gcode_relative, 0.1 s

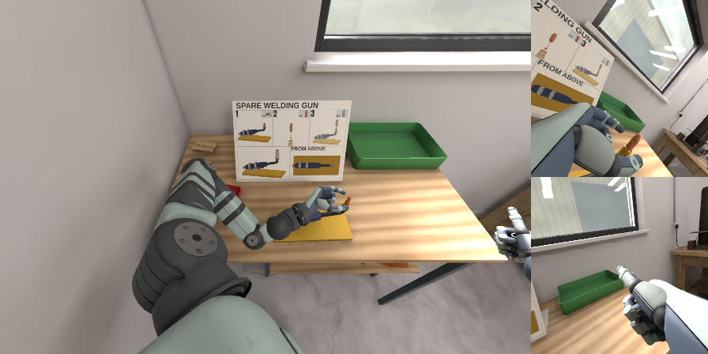R 597 -63 1071, 9 85 -51, 100 -6 7, 0, tips 55 80 67, 19 34 50, 5 31 48, -10 29 45. L 488 193 998, 71 -70 -1, -70 -71 -1, 23, tips 13 -14 104, 13 -64 105, 5 -36 62, -8 -34 56. Base. Head 52 49. Camera 103 62 1487, 41 52 -75, 78 -62 0

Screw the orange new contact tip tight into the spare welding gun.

T2 G91 G1 X1.6 Y-1.8 Z1.2 A0.0 B0.0 C0.0 S16.1
